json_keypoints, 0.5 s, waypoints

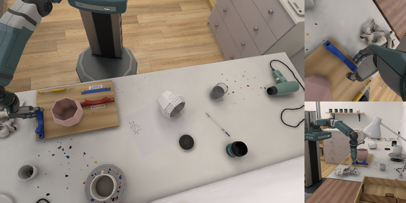R 708 -147 54, -24 58 -78, 24 -74 -63, 44, tips 15 17 124, 21 76 125, 4 76 125. Base. Camera 959 308 891, -40 9 -91, -5 99 12
{"arm": {"points": [737.1, -216.4, 147.5, 700.4, -123.4, 73.9, 715.7, -170.8, 34.1], "thumb": [15.0, 17.2, 124.1], "index": [21.3, 76.0, 125.4], "middle": [4.2, 76.1, 125.1]}, "base": [0.0, 0.0, 0.000]}

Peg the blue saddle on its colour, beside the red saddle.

{"arm": {"points": [737.0, -216.4, 144.5, 701.7, -127.2, 67.6, 714.5, -166.9, 34.2], "thumb": [15.0, 22.2, 124.1], "index": [21.3, 71.0, 125.4], "middle": [4.2, 71.1, 125.1]}}
